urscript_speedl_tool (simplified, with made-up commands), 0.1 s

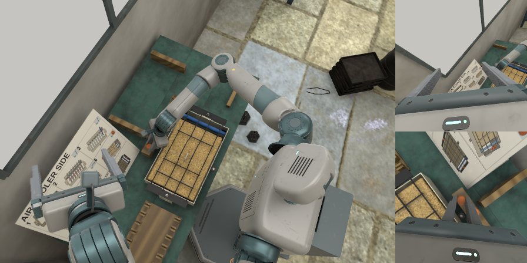R -126 1379 452, -32 94 -12, -36 0 93, 26. L -221 643 167, -43 61 66, 90 24 36, 128. Base. Camera 1460, 7 93 36, 100 -7 0

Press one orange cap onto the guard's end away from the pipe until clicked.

right: speedl(in_tool([0.019, -0.155, -0.071, -0.03, 0.00, 0.08]), a=5)
right: rq_move(255)
left: speedl(in_tool([0.000, 0.000, 0.000, 0.00, 0.00, 0.00]), a=5)
left: rq_move(0)
set_base([0.000, 0.000, 0.00])
